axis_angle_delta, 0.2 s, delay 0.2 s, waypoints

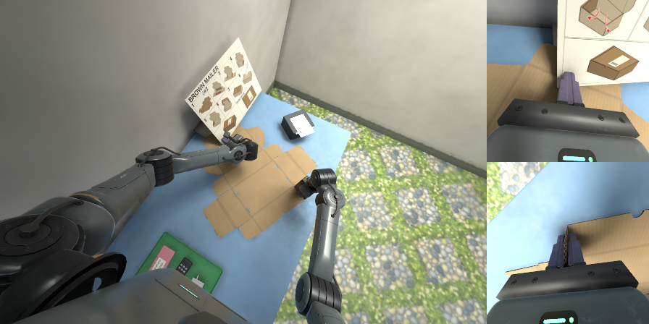R 494 -127 819, -7 3 -100, -91 42 7, 10. L 541 319 836, 20 76 -61, 97 -23 3, 0. Base. Camera 208 25 1662, 31 18 -93, 49 -87 0

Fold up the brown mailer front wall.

right position: -0.5 0.4 -0.2; rotation: -0.47 -0.87 -0.17 1.9; gripper: 0.0
left position: -0.2 1.7 -0.4; rotation: 0.49 0.36 0.79 1.8; gripper: 0.0
base: 0.0 0.0 0.0
